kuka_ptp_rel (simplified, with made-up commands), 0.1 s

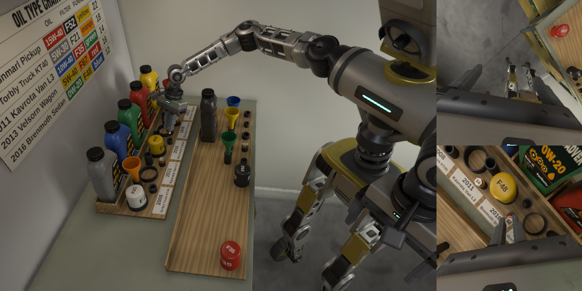R joints 53 81 -75 71 -73 51 -41, 427 -556 94, 32 14 -94, 39 -92 0, 15. L joints 107 59 -82 124 -70 103 -112, 333 216 354, 0 0 -100, 0 -100 0, 110. Torso joints 483. Base. Camera 690 278 812, -36 -62 -69, -86 50 0

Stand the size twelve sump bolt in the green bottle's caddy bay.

R: PTP_REL {A1 0.02, A2 -0.49, A3 -0.01, A4 -0.58, A5 -0.04, A6 0.01, A7 -0.14}
R: GRIP(0.6)
L: PTP_REL {A1 -0.02, A2 0.01, A3 -0.01, A4 -0.04, A5 -0.03, A6 -0.01, A7 -0.05}
